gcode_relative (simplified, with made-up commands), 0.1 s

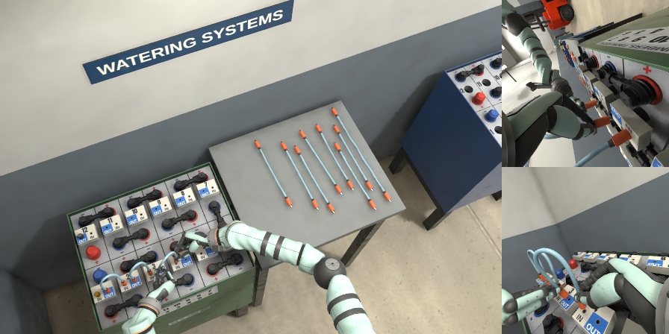R 569 136 944, -41 79 -45, 89 45 -1, 0, tips 12 32 105, 14 47 107, 6 39 52. L 541 198 942, 90 8 -42, -11 99 -5, 0, tips 13 -33 105, 14 -49 107, 6 -39 52. Base. Camera 118 77 2394, 42 -15 -90, -30 -95 2

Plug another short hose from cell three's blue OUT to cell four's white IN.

T1 G91 G1 X-0.4 Y0.2 Z-2.3
T2 G91 G1 X0.0 Y0.2 Z-1.7
